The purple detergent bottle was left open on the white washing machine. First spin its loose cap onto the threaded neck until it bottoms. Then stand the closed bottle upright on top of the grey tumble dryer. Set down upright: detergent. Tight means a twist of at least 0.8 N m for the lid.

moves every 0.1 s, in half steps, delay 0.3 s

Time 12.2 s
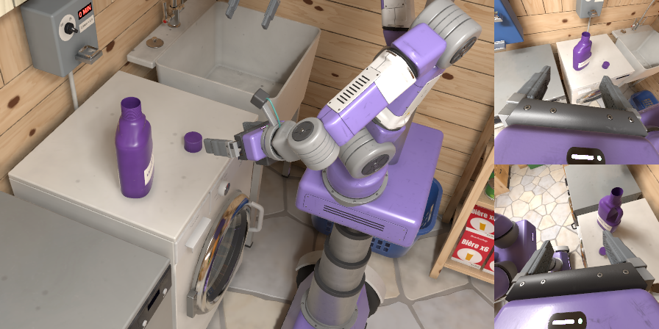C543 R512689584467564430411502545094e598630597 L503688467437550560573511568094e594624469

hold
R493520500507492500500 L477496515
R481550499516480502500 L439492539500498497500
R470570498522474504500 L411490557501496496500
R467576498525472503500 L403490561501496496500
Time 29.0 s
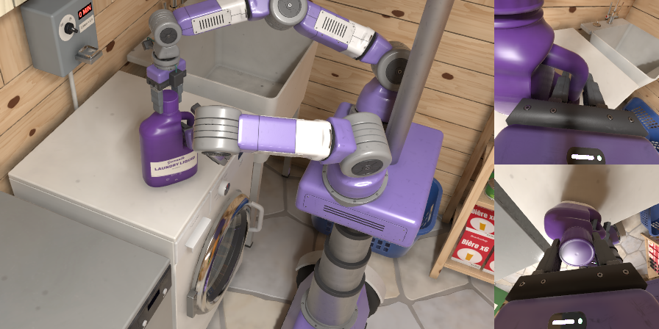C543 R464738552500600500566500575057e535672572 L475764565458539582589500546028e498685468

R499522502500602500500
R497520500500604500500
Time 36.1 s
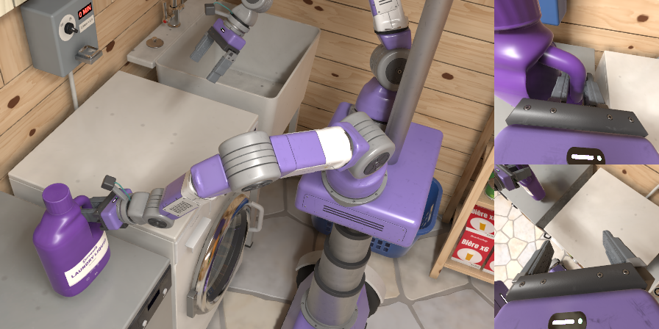C543 R485716565444577470452500588094e581630588 L419757474413540528534508594029e514676437

hold
hold
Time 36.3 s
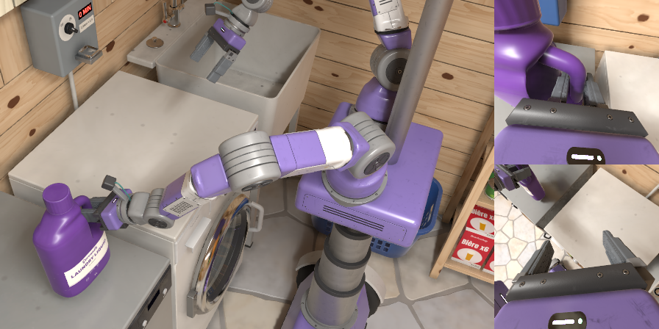C543 R485716565444577470452500588094e582630588 L419757473412540528534509594029e514676437

hold
L501502498495500506500
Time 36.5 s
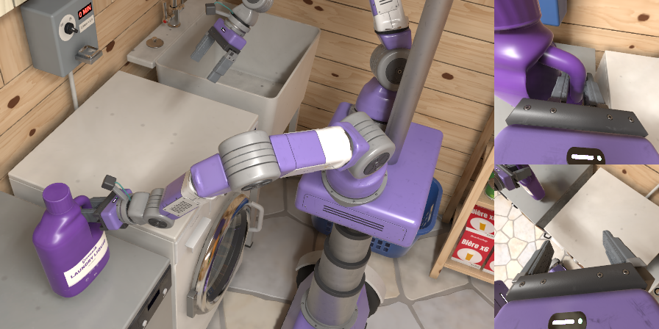C543 R485716565444577470452500588094e582630588 L419757473412540528534509594029e514676437

L503514500496500509500
L503522500498500509500
L503518500500500507500
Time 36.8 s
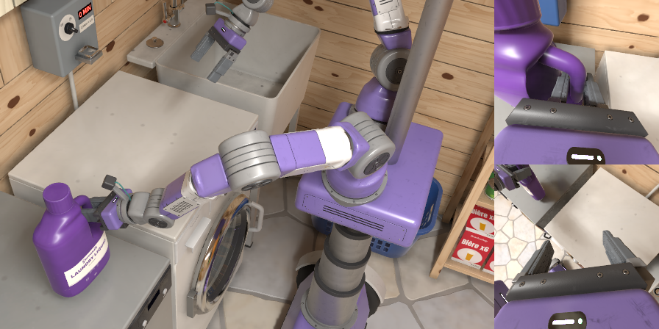C543 R485716565444577470452500588094e582630588 L419757473412539528534509594029e514677437

L503512500
L504510498
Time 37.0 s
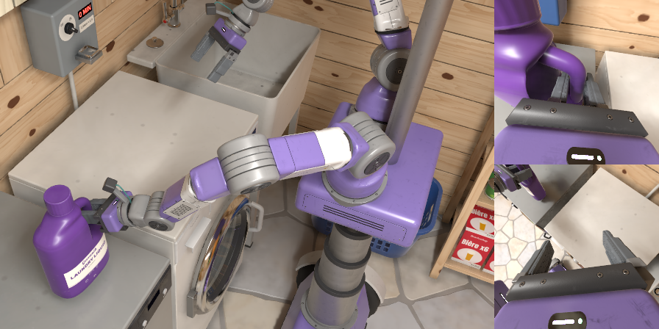C543 R485716565444577470452500588094e582630588 L419760474412537528534509594029e513681436

hold
L503502500
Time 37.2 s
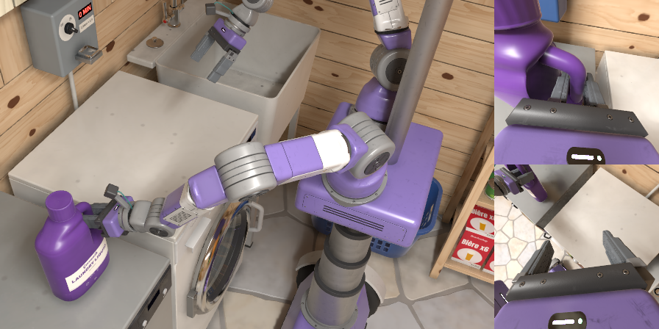C543 R485716565444577470452500588094e582630588 L419762474411535529534507594029e513682436

hold
hold
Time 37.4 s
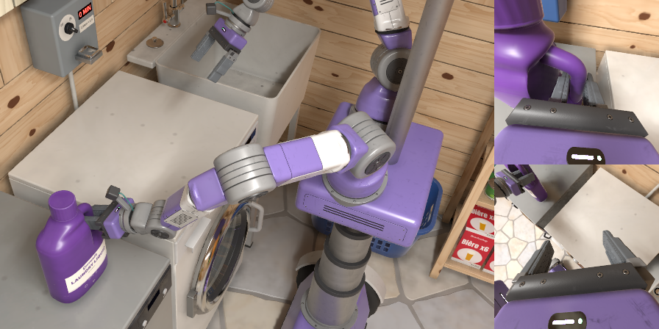C543 R486716565444577469452500588094e582630588 L419763473411535528533509594028e512683436

L502508501504500498510
L502508501504500498508
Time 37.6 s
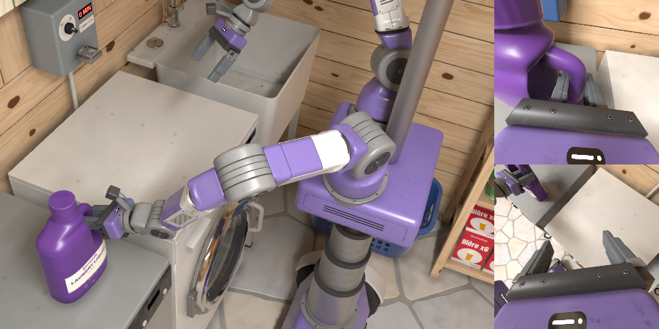C543 R486716565444577470452500588094e582630588 L419763473411535528533509594028e512683436

hold
hold
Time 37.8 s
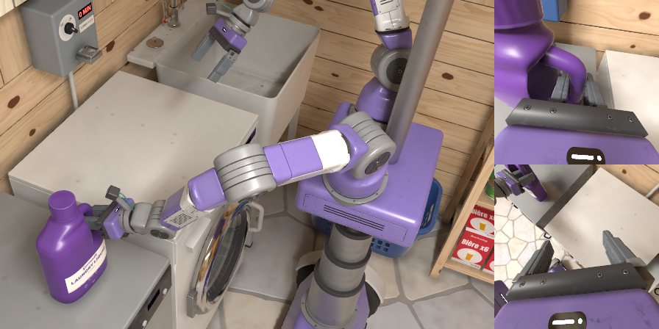C543 R486716565444577469452500588094e582630588 L419763473411535529533508594028e512684436

hold
hold
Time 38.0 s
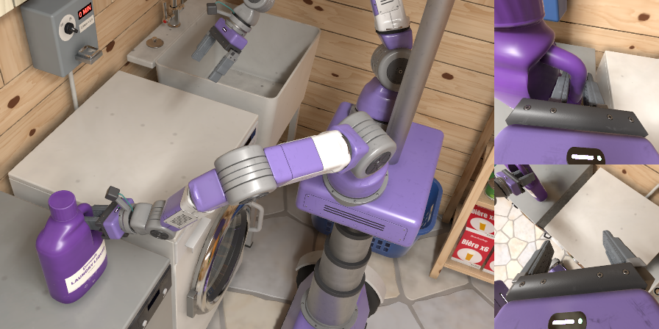C543 R486716565443577469452500588094e582630588 L419763474411535529533507594028e512684436

L516494495
L543482485
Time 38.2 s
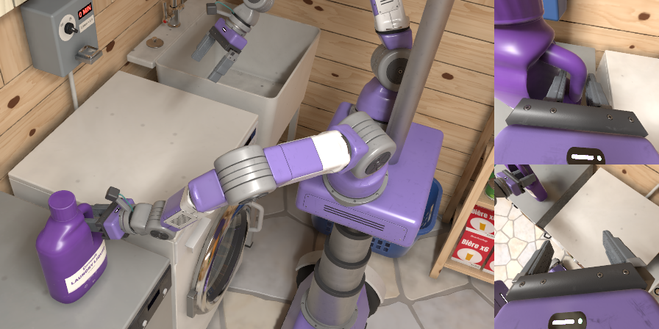C543 R486716565444577469452500588094e582630588 L419764474411535529533507594036e512684436

L564474477e537460470
L572474476
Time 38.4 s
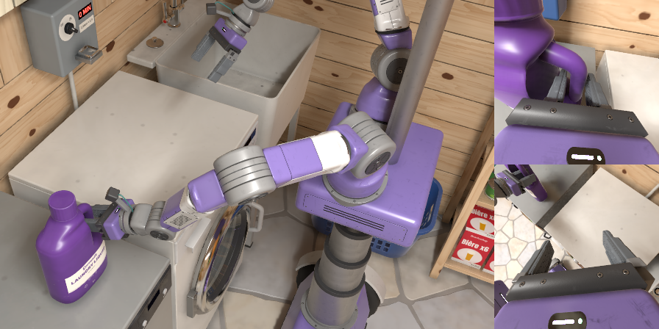C543 R486716565444577469452500588094e582630588 L420764473411535529533507594036e513683435

L571474478500502500540
L568472478500502500540
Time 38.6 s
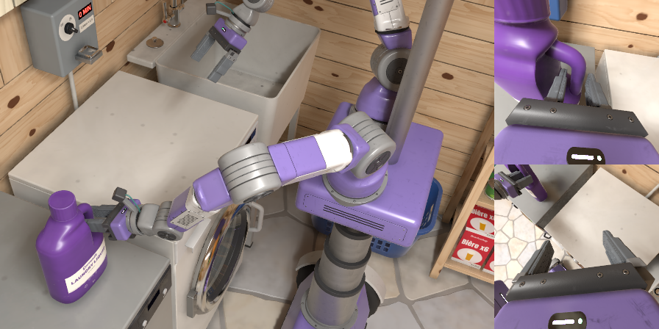C543 R486716565444577469452500588094e582630588 L425762471411535529533507594036e514681434

L573464474500500500540
L580454472500500500540
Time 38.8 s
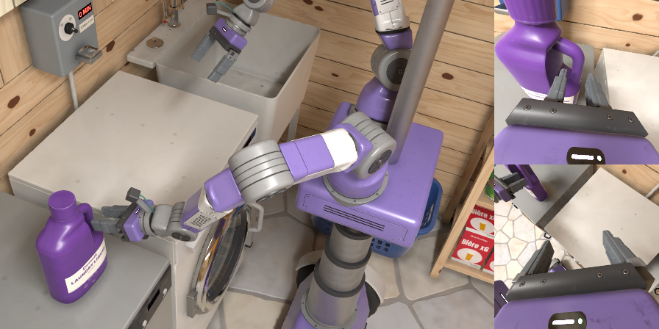C543 R486716565444577469452500588094e582630588 L435758468411535529534507594036e521674430

L565460479500500500540
L532480491500500500540
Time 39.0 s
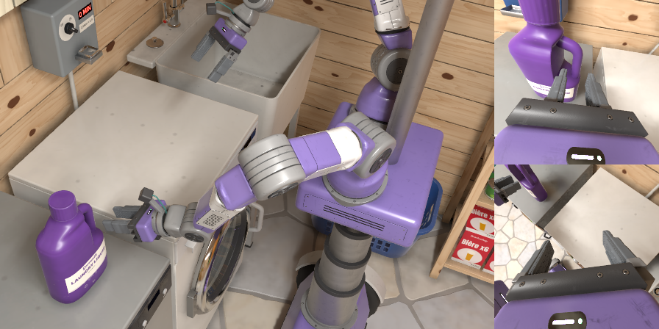C543 R486716565444577469452500588094e582630588 L440755466411535529534507594036e523671429

L506496499500500500532
L497502500
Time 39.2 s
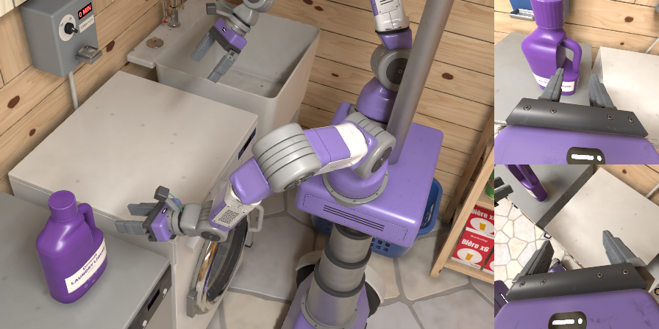C543 R486716565444577469452500588094e582630588 L449750463411535529533508594055e529664428

hold
hold
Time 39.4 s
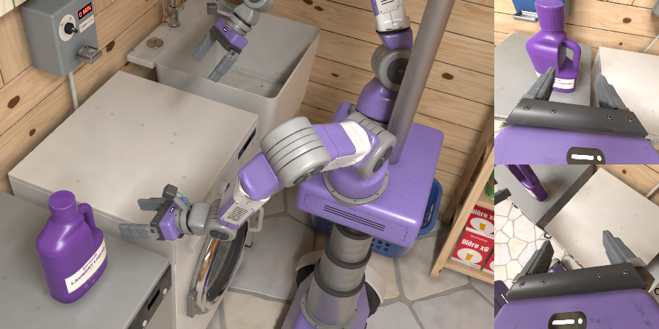C543 R486716565444577469452500588094e582630588 L451749463411535529533508594091e532661428

hold
hold
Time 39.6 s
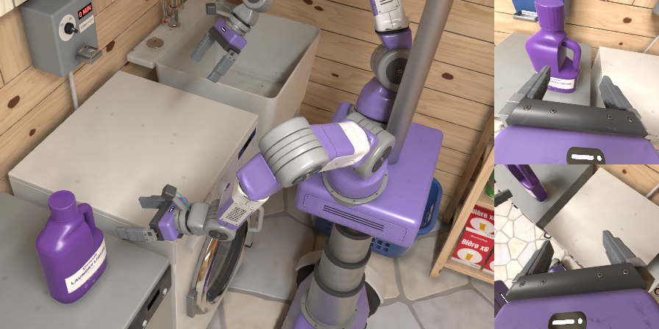C543 R486716565444577469452500588094e582630588 L451749463411535529533507594094e531661428

hold
hold
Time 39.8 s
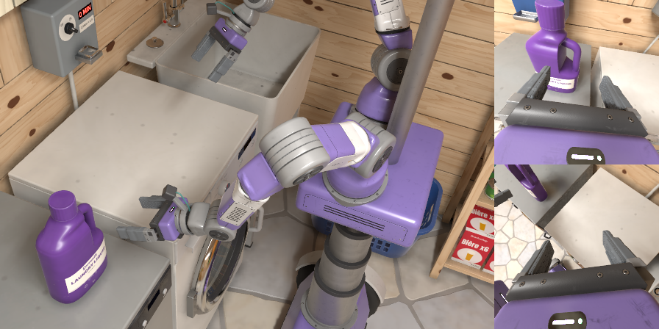C543 R486716565443577469452500588094e582630588 L451749463411535529533507594094e531661428

hold
hold
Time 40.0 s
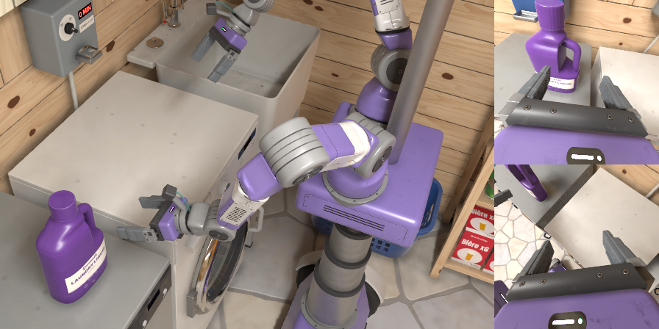C543 R486716565444577469452500588094e582630588 L451749463411535529533507594094e531661428

hold
hold
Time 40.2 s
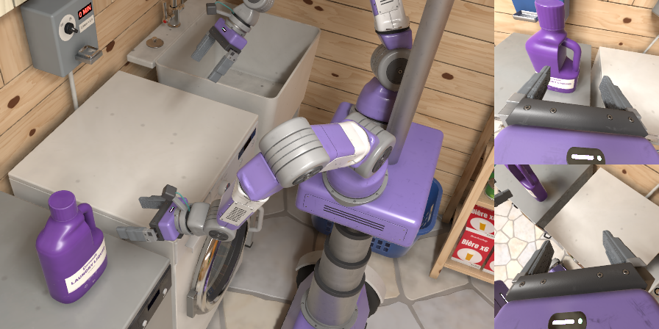C543 R486716565444577469452500588094e582630588 L451749463411535529533507594094e531661428

hold
hold
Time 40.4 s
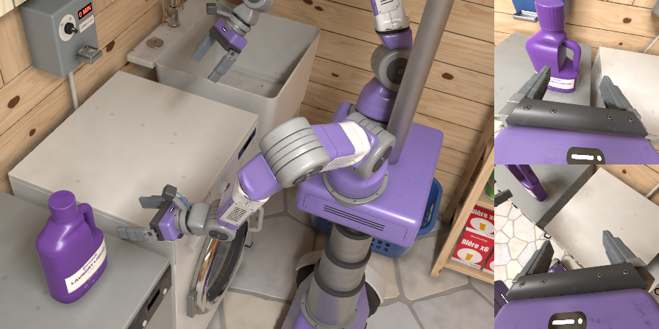C543 R486716565444577469452500588094e582630588 L451749463411535529533507594094e531661428

hold
hold
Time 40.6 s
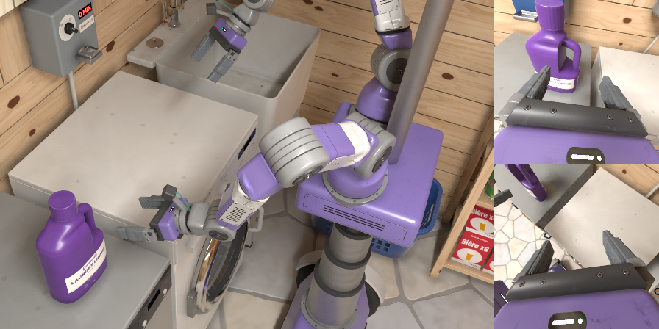C543 R486716565444577469452500588094e582630588 L451749463411535529533507594094e531661428

hold
hold
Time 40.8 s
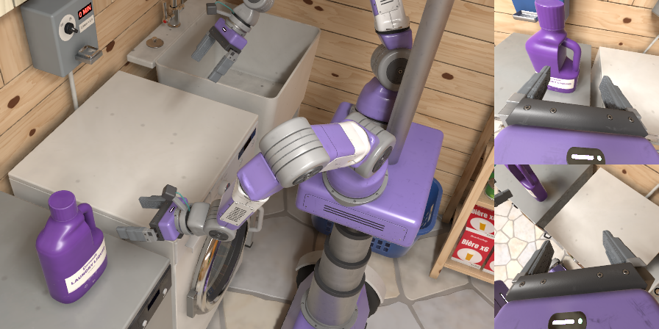C543 R486716565444577469452500588094e582630588 L451749463411535529533507594094e531661428

done
